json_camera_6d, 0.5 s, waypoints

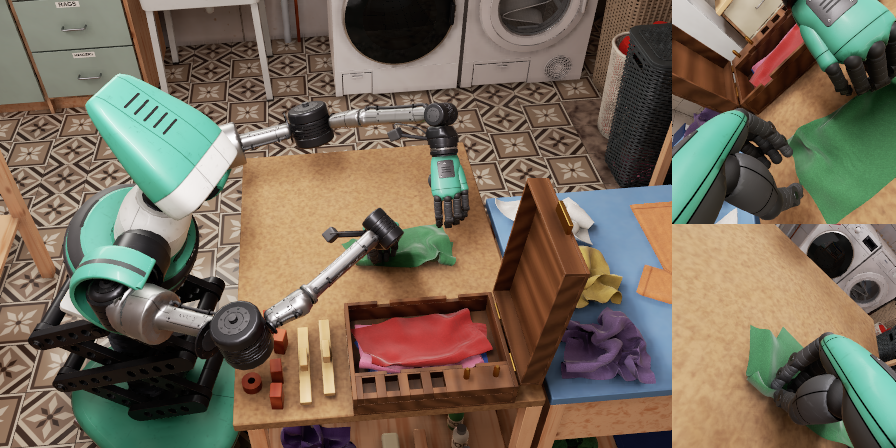R 83 76 1556, 6 71 70, -3 -70 72, 0, tips 14 46 123, 22 56 125, 3 47 124, -12 47 122, -28 49 110. L 231 -20 1569, 10 72 69, -4 -69 72, 30, tips 15 -24 124, 21 -69 126, 4 -70 125, -12 -69 122, -28 -72 109. Base. Camera 1171, -4 -72 -70
{"right": {"position": [0.083, 0.076, 1.556], "rotation": [-0.997, 0.069, 0.020, -0.034, -0.696, 0.717], "gripper": 0.000, "thumb": [0.014, 0.046, 0.123], "index": [0.022, 0.056, 0.125], "middle": [0.003, 0.047, 0.124], "ring": [-0.012, 0.047, 0.122], "little": [-0.028, 0.049, 0.110]}, "left": {"position": [0.231, -0.020, 1.569], "rotation": [-0.995, 0.094, 0.041, -0.035, -0.689, 0.724], "gripper": 0.030, "thumb": [0.015, -0.024, 0.124], "index": [0.021, -0.069, 0.126], "middle": [0.004, -0.070, 0.125], "ring": [-0.012, -0.069, 0.122], "little": [-0.028, -0.072, 0.109]}, "base": [0.000, 0.000, 0.000]}

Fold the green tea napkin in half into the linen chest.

{"right": {"position": [0.083, 0.076, 1.556], "rotation": [-0.997, 0.069, 0.020, -0.034, -0.696, 0.717], "gripper": 0.000, "thumb": [0.017, 0.057, 0.118], "index": [0.021, 0.046, 0.122], "middle": [0.004, 0.045, 0.123], "ring": [-0.012, 0.047, 0.122], "little": [-0.028, 0.049, 0.110]}, "left": {"position": [0.230, -0.019, 1.581], "rotation": [-0.996, 0.087, 0.035, -0.035, -0.692, 0.721], "gripper": 0.011, "thumb": [0.015, -0.036, 0.124], "index": [0.021, -0.063, 0.125], "middle": [0.004, -0.058, 0.125], "ring": [-0.012, -0.063, 0.122], "little": [-0.028, -0.061, 0.109]}, "base": [0.000, 0.000, 0.000]}
